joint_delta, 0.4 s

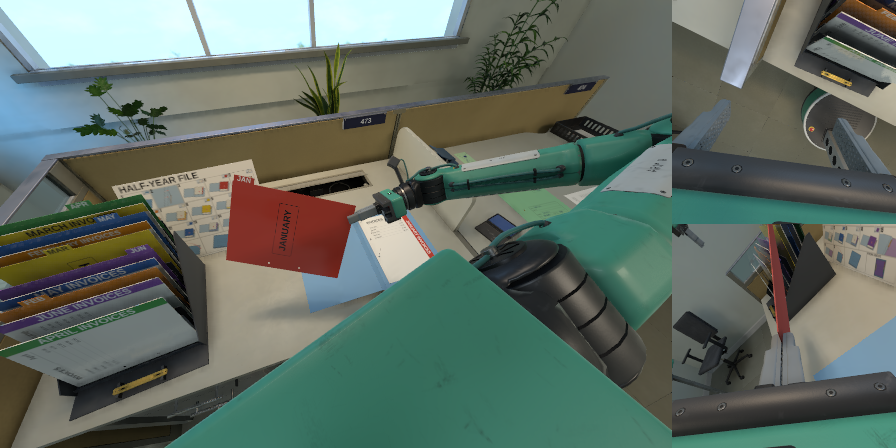R joints 24 99 -55 128 -1 34 -84, 404 -287 295, 32 90 -29, 74 -43 -52, 0. L joints -12 110 19 101 110 -92 17, 481 537 433, 0 0 -100, 0 -100 0, 110. Torso joints 683. Base. Head -34 50. Camera 117 -43 720, 53 -36 -77, -56 -83 0

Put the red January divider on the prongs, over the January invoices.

R548567273483772596263501 L500501500499501500500500 B500500500
